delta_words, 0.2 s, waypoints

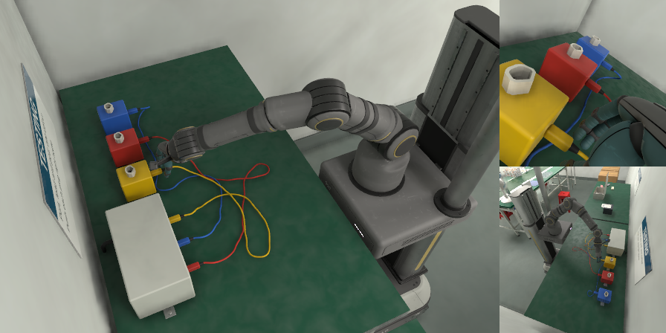R -239 894 735, -22 97 -10, -40 0 92, 25, tips 13 21 104, 18 58 105, 3 58 105. Base. Camera 940, -1 77 64, 100 1 0

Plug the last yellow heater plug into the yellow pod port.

R right 0 open 1t500500500i500500501m500500500 B500500500
